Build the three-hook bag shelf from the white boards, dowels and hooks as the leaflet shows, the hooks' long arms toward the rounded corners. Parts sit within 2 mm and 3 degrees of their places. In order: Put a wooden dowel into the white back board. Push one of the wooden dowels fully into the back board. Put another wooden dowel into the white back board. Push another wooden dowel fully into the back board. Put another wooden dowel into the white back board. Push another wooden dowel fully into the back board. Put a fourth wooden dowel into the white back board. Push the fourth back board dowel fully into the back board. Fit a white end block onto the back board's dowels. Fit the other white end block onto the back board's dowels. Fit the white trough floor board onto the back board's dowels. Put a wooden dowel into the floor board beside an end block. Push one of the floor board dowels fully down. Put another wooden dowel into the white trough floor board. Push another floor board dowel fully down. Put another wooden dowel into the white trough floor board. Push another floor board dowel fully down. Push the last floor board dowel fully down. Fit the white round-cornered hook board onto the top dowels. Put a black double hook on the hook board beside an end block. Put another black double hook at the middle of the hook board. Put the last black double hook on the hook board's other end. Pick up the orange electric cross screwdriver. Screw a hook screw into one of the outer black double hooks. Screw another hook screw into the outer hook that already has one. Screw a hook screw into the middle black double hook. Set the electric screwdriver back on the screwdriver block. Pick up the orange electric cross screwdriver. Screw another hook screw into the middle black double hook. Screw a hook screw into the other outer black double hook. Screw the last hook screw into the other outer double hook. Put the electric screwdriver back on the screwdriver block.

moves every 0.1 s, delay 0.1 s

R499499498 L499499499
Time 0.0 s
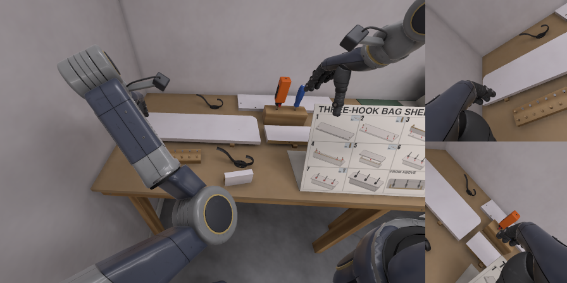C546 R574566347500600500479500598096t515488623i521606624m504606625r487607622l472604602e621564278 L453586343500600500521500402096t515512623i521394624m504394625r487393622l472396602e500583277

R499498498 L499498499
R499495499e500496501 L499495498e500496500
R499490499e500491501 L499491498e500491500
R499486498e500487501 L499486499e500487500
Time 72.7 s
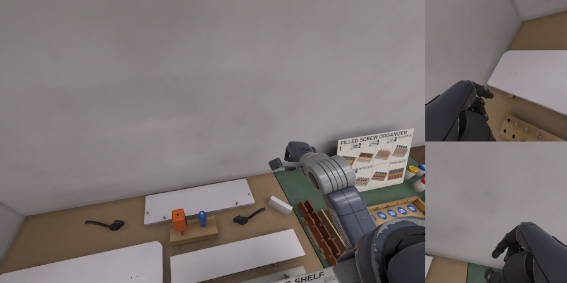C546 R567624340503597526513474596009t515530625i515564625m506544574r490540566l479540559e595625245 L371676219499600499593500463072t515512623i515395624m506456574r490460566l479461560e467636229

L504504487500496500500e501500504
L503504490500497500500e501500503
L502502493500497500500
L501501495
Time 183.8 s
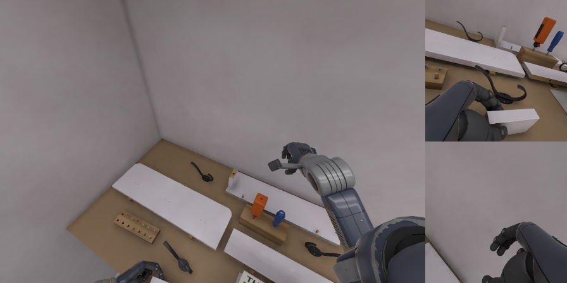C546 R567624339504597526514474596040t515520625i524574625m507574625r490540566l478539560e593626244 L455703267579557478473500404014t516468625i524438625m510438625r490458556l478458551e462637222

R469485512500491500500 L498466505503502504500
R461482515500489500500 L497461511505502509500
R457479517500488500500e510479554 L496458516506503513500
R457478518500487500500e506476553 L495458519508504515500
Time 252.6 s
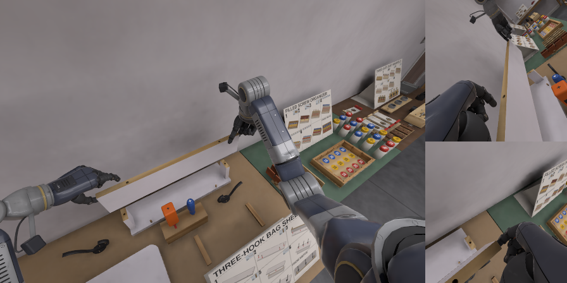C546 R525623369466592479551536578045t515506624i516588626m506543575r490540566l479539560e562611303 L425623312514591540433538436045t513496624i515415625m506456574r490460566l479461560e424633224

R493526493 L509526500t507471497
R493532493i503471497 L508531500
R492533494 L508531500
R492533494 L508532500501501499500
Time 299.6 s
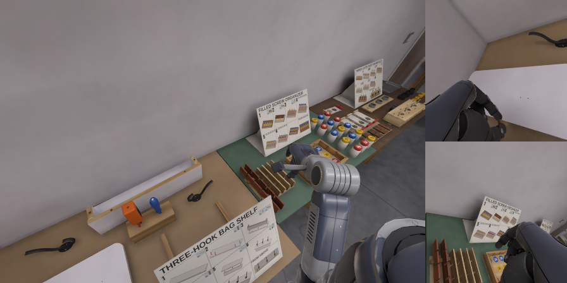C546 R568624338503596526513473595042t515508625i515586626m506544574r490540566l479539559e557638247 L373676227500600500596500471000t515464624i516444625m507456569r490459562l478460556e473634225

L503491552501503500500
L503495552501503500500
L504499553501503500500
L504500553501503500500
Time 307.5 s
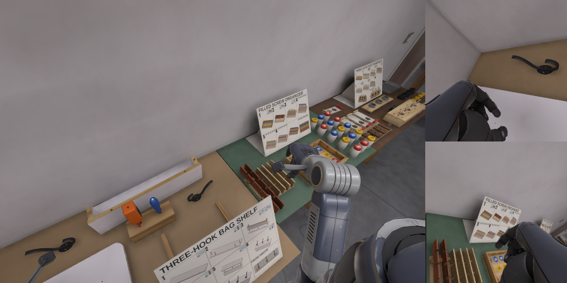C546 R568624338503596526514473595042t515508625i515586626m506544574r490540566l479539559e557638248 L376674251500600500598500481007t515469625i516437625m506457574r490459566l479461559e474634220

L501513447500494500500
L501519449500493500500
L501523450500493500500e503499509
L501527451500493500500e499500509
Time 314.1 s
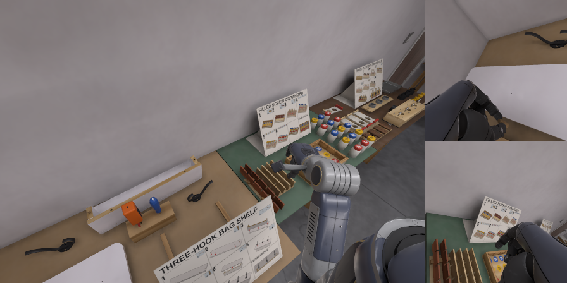C546 R568624338503596526513473595042t515508625i515586626m506544574r490540566l479539559e557638247 L383677231499600500597501476000t515463624i516444626m506457570r490460562l479461556e485629222

L509492551500513500500
L509495552500513500500
L510498552501512500500e487505496
L510500552501512499500e484507498
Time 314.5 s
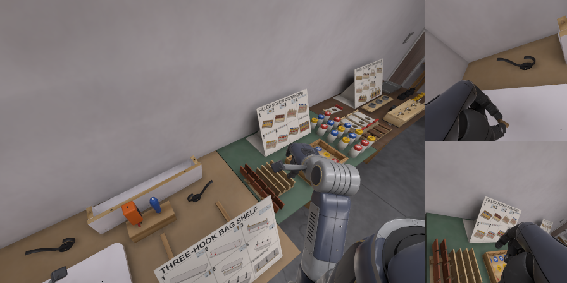C546 R568624338503596526513473595042t515508625i515586626m506544574r490540566l479539559e557638248 L387673254499600499591500457000t515463624i516444626m506457570r490460562l479461556e483630217

L510500552500513499500
L509500552500513500500
L509500552501512500500t501496499r500499499l500499499
L510499552501512500500
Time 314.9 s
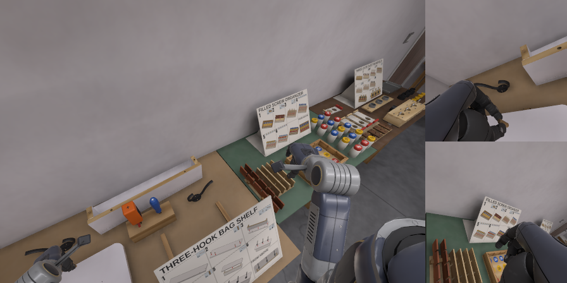C546 R568624338503596526513473595042t515508625i515586626m506544574r490540566l479539559e557638247 L391673277500600499581500441000t515463624i516444626m506457570r490460562l479461556e473634216

L510499552501513500500
L510500552501514500500
L510499551501513500500
L509499549501512500500
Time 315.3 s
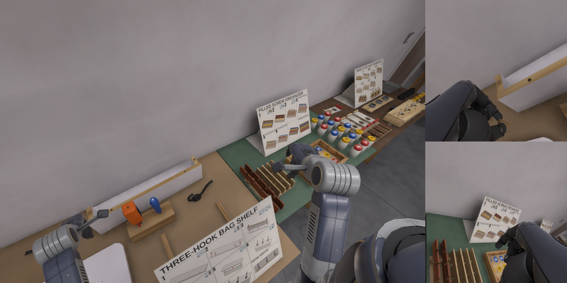C546 R568624338503596526513473595042t515508625i515586626m506544574r490540566l479539559e557638247 L395673301500600500568500426000t515463624i516444626m506457570r490459561l478460555e457637219

L508499545501511500500
L507499534501509500500
L505499522501506500500
L503499510
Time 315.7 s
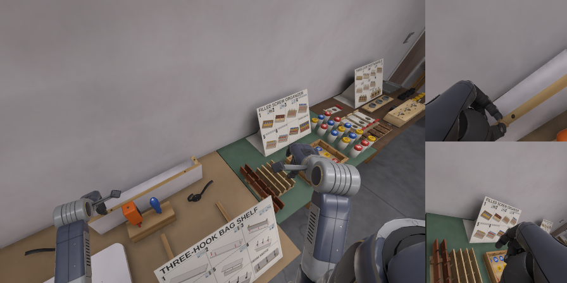C546 R568624338503596526513473595042t515508625i515586626m506544574r490540566l479539559e557638247 L399673320500600500555500416000t515463624i516444626m506457570r490459561l478460555e441637227

hold
hold
hold
L499503500
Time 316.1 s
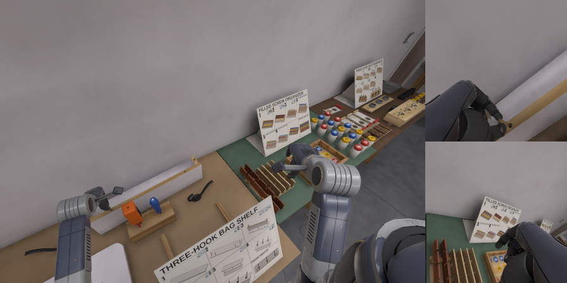C546 R568624338503596526513473595042t515508625i515586626m506544574r490540566l479539559e557638247 L399673323500600500553501415000t515463624i516444626m506457570r490459561l478460555e439637228

L499507501
L499508500
L500506499
L500504499
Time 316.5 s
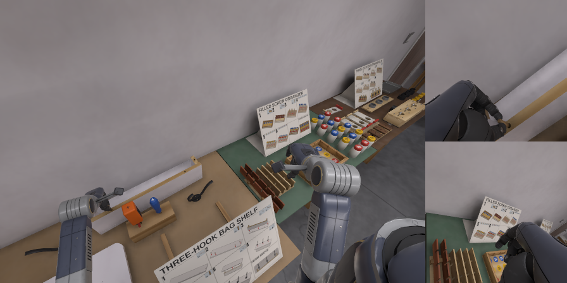C546 R568624338503596526513473595042t515508625i515586626m506544574r490540566l479539559e557638247 L399675324500600500553501415000t515463624i516444626m506457570r490459561l478460555e439637228

L500504499
hold
hold
hold
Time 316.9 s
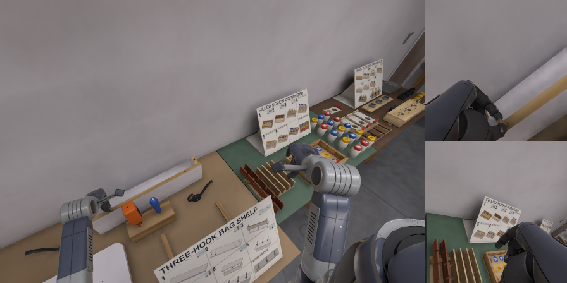C546 R568624338503596526513473595042t515508625i515586626m506544574r490540566l479539559e557638247 L398677324500600501553501415000t515464624i516445625m506457570r490459561l478460555e439637228

Lt501498500i500501500
Lt500499500i500499500
Lt500501500i500498500
Lt500502500i500497500
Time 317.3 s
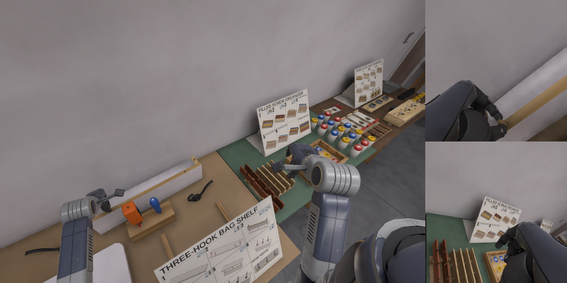C546 R568624338503596526513473595042t515508625i515586626m506544574r490540566l479539559e557638247 L399677324500600501553501415000t515465625i516444626m506457570r490459561l478460555e439637228

Lt500504500i499496500
Lt500506499i499493500m500500501r500500501l500500501
Lm500500502r500500502l500501502
Lt500502500i499495500m500500502l501501503
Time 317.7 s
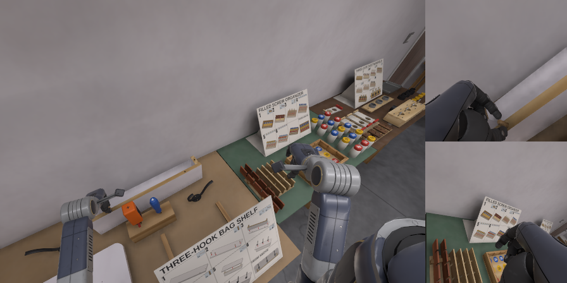C546 R568624338503596526513473595042t515508625i515586626m506544574r490540566l479539559e557638247 L399677324500600501553501415007t515470624i516439625m506457570r490459562l478460556e439637228

Lm500500502r500500502
Lm500500502r500500502l500500502
Lm500500502
Lr500501501l500500501
L501499499r500501501
hold
L500494499
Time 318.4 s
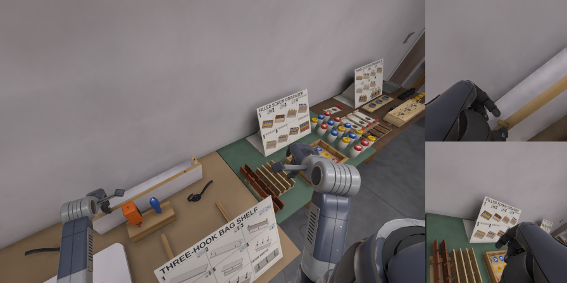C546 R568624338503596526513473595042t515508625i515586626m506544574r490540566l479539559e557638247 L399677324500600501553501415009t515471625i515436625m506457574r490460565l479461559e439637228

L500486500
L498485503
L496493508e485497507
L495502508
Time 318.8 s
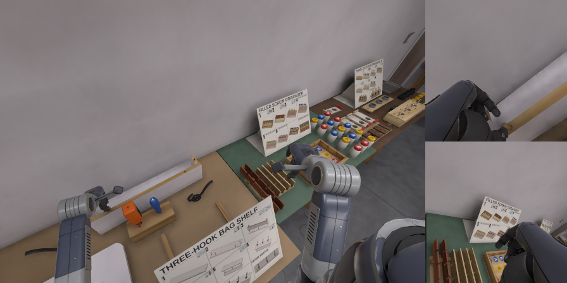C546 R568624338503596526513473595042t515508625i515586626m506544574r490540566l479539559e557638247 L398673325500600501553501415010t515471625i515436625m506457574r490460566l479461559e438637229

L496507503
L500509500
L501511498
L501514498
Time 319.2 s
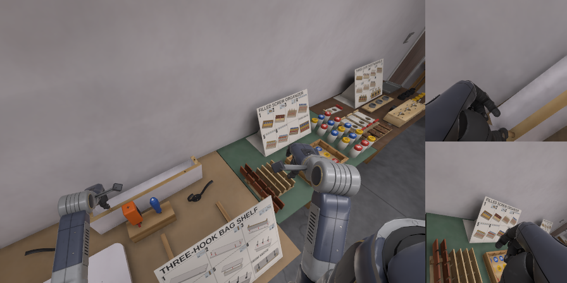C546 R568624338503596526513473595042t515508625i515586626m506544574r490540566l479539559e557638247 L397674327500600501553501415010t515471625i515436625m506457574r490460566l479461559e435636231

L500517498
L500519499t501500500
L499522499
L499524498
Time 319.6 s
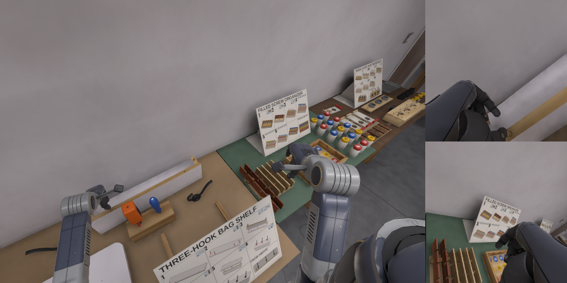C546 R567624338503596527514473595042t515508625i515586626m506544574r490540566l479539559e556638248 L396676328499600501553501415009t514470624i515436625m506457574r490460566l479461559e434636232

L499526498
L499527498t502500501
L499525498
Lt503500502
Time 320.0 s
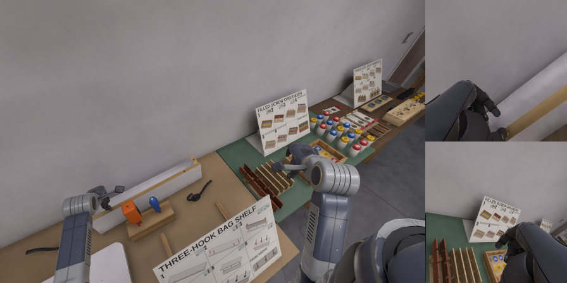C545 R567624338503596527514473595042t515508625i515586626m506544574r490540566l479539559e555638249 L395678329499600501553502415009t514470623i515436625m506457574r490460566l479461559e433636233

hold
hold
L499512499
L499501497t503501502
L498491491500499500500
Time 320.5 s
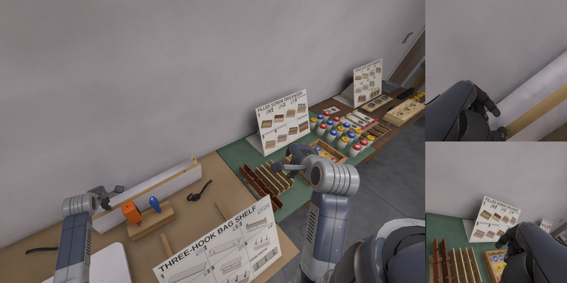C545 R567624338503596527514473595042t515508625i515586626m506544574r490540566l479539559e555638249 L396678328500600500553500415007t515469624i515436625m506457574r490460566l479461559e433636233

L498482480501498500500t501500501i500501500
L498479464501496500500t499499499i500502500
L497482451500495501500t498499499
L495485446500494501500i500501500
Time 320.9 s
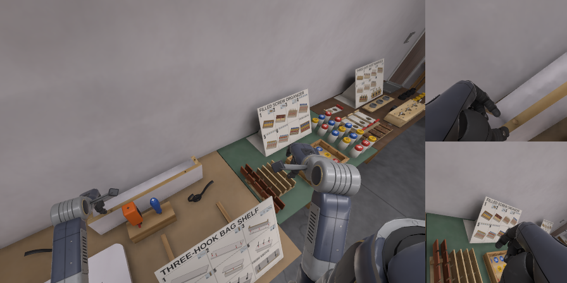C546 R568623337504596526513474596042t515508625i515586626m506544574r490540566l479539559e558638246 L397672318500600500556500417008t517470625i515436625m506457574r490460566l479461559e442637225

L494487447500494500500t499500500
L494490449499494499500
L493491449499494499500
L493493447499494500500
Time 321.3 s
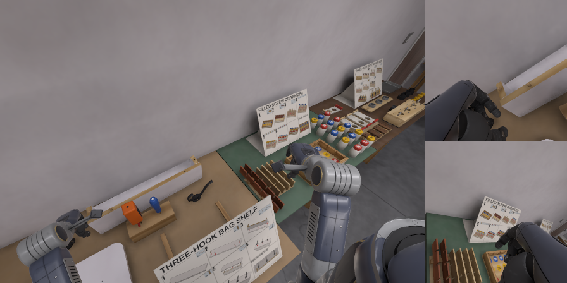C546 R568624338503596526514473595042t515508625i515586626m506544574r490540566l479539559e557638248 L394666296500600501563501422007t515469625i515437625m506457574r490460566l479461559e458637220

L494496446500494500500
L495498446500495500500e531492504
L494499446499495500500e526492507
L494501446499494500500e519493508
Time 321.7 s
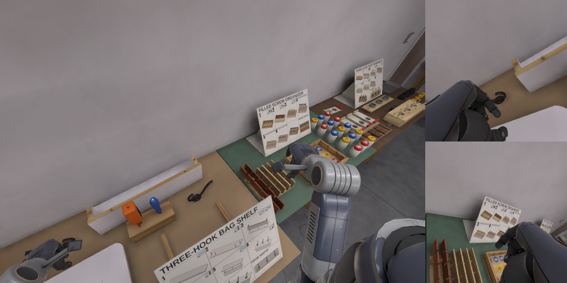C546 R568624338503596526513473595042t515508625i515586626m506544574r490540566l479539559e557638248 L391664273500600501570501428007t515469625i515437625m506456574r490460566l479461559e474634219

L493502447499494500500e514495509
L493506448500494500500
L494511449500494499500
L495519451500494499500
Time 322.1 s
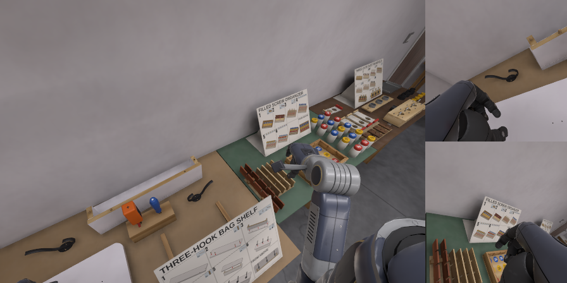C546 R568624338503596526513474595042t515508625i515586626m506544574r490540566l479539559e557638248 L388665250499600500576501435007t515469625i515437625m506457574r490460566l479461559e480632223

L494525453500494500500
L495531456499494500500
L495534459499494500500
L495535460500493500500
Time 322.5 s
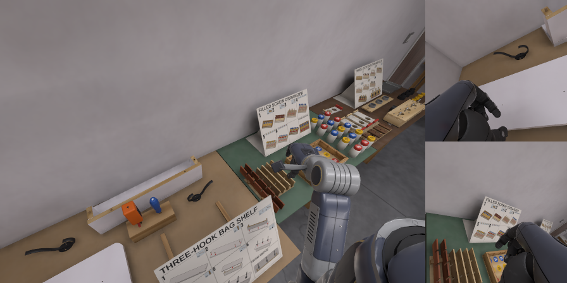C546 R568624338503596526513473595042t515508625i515586626m506544574r490540566l479539559e557638248 L386676230500600500581500442007t515469625i515437625m506456574r490460566l479461559e480632226

L496534461500494500500
L496533463499495500500
L496530466499495500500
L497522475500496500500
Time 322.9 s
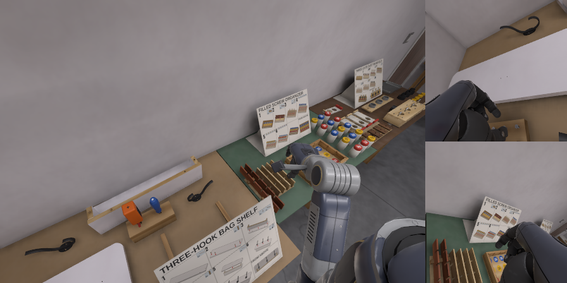C546 R568624338503596526513473595042t515508625i515586626m506544574r490540566l479539559e557638248 L384691213500600500586500449007t515469625i515437625m506456574r490460566l479461559e474634228

L499513484500497500500
L500506492
hold
hold
